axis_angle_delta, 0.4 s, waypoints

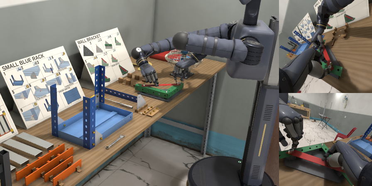R 503 28 854, -47 13 -88, -25 93 27, 0, tips 9 55 118, 18 43 122, 6 45 62, -10 43 57, -22 41 52. L 384 -27 882, 14 4 -99, -95 -28 -14, 10, tips 15 -29 124, 15 -66 125, 7 -44 74, -10 -41 66, -21 -40 59. Base. Camera 464 2002 1638, 6 -92 -39, -99 -9 5

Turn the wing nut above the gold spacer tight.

right position: 0.2 -0.6 -0.7; rotation: -1.00 -0.01 -0.05 0.5; thumb: 1.0 1.8 -1.0; index: 0.6 -2.7 -1.7; middle: 0.0 0.0 0.1; ring: 0.0 0.0 -0.1; little: 0.0 0.1 -0.1
left position: 0.2 -0.1 -1.1; rotation: 0.03 0.03 -1.00 8.6; gripper: 0.3; thumb: 0.0 -0.7 -0.1; index: 0.0 0.7 -0.1; middle: 0.0 0.0 -0.1; ring: 0.0 0.0 -0.1; little: 0.0 0.0 -0.1
base: 0.0 0.0 0.0
